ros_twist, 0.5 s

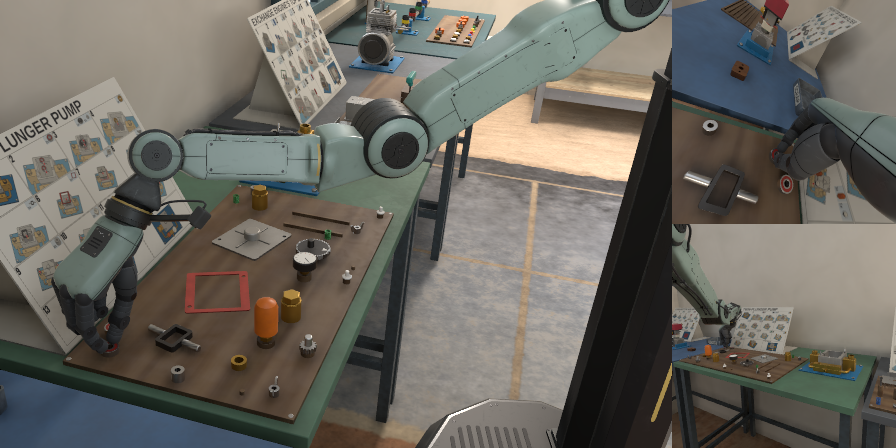R 791 311 833, 0 0 -100, 58 81 0, 0, tips 20 46 147, 22 68 149, 8 53 81, -14 50 72. Base. Camera 496 1088 1458, -2 -88 -48, -100 -1 6

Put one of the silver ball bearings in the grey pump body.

twist: {linear: {x: 0.000, y: 0.000, z: 0.031}, angular: {x: 0.00, y: 0.00, z: 0.00}}
gripper: {position: 0.000}
thumb: {thumb_x: 0.002, thumb_y: 0.011, thumb_z: -0.002}
index: {index_x: 0.002, index_y: -0.009, index_z: -0.002}
middle: {middle_x: 0.000, middle_y: 0.003, middle_z: -0.006}
ring: {ring_x: 0.000, ring_y: 0.002, ring_z: -0.004}
cmd_vel: {linear: {x: 0.000, y: 0.000}, angular: {z: 0.000}}
